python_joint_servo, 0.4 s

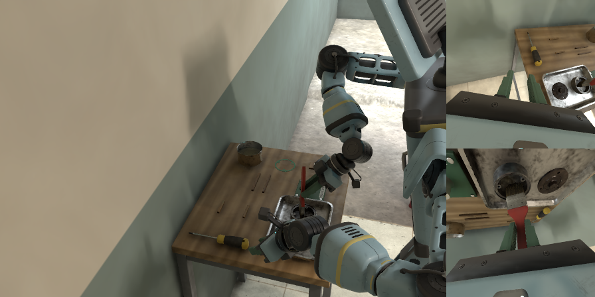R joints 112 1 -120 124 -144 78 -60, 376 58 122, 67 24 -70, -33 94 1, 19. L joints 27 94 -28 128 -111 34 22, 438 367 179, 64 -30 -70, -42 -91 1, 30. Torso joints 496. Base. Camera 209 1133 1053, 30 -76 -57, -94 -33 -7
right.servo_j([1.958, 0.018, -2.087, 2.159, -2.515, 1.359, -1.043])
right.gripper.move(0.019)
left.servo_j([0.470, 1.633, -0.483, 2.227, -1.942, 0.586, 0.387])
left.gripper.move(0.030)
torso.move(0.496)
base.move(0.000, 0.000, 0.000)

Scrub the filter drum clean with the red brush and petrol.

right.servo_j([1.957, 0.018, -2.088, 2.157, -2.512, 1.359, -1.046])
right.gripper.move(0.000)
left.servo_j([0.471, 1.633, -0.483, 2.227, -1.941, 0.585, 0.386])
